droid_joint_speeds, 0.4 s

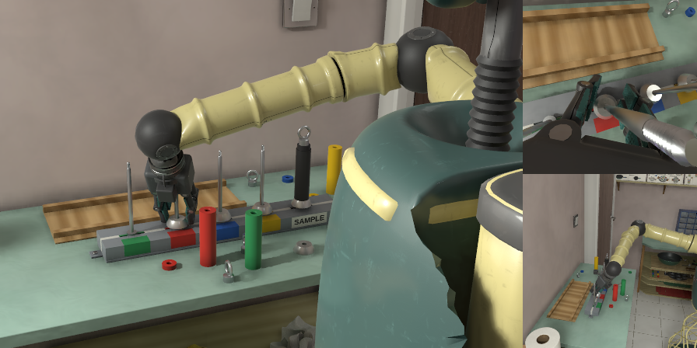R joints 101 11 74 96 70 88 116, 785 110 66, 46 -26 -85, -49 -87 0, 39. Torso joints 547. Base. Camera -543 506 709, 85 -37 -38, -39 -92 2

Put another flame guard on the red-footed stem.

[0.00, 0.00, 0.00, 0.00, 0.00, 0.00, 0.00, 0.44, 0.000, 0.000, 0.000, 0.000]
